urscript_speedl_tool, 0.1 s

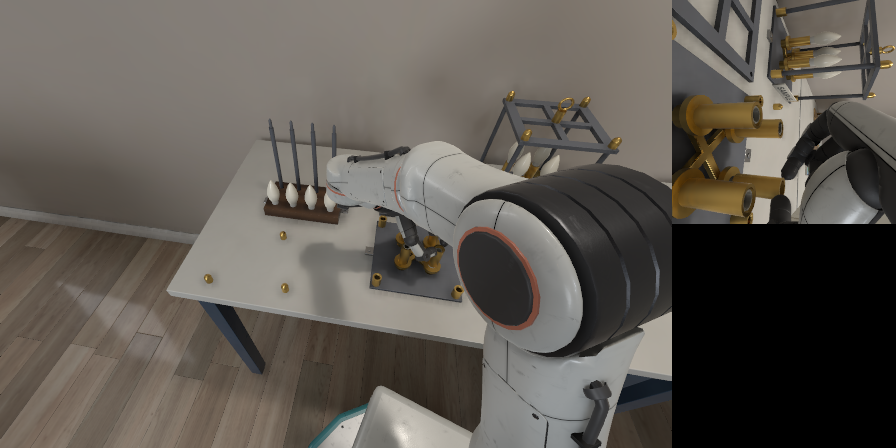R 245 568 406, 50 70 -51, 76 -6 65, 11, tips 24 43 154, 25 86 157, 9 64 89, -14 61 80, -31 59 72. Base. Head 27 49. Camera 1487, 0 76 65, 100 0 0

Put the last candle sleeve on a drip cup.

speedl(in_tool([0.000, 0.000, 0.000, 0.00, 0.00, 0.00]), a=5)
rq_move(223)
set_thumb([0.001, -0.035, 0.006])
set_index([-0.005, 0.041, 0.000])
set_middle([0.000, -0.010, 0.030])
set_ring([0.004, -0.011, 0.014])
set_little([0.000, -0.011, 0.012])
set_base([0.000, 0.000, 0.00])
set_head([0.00, 0.00])
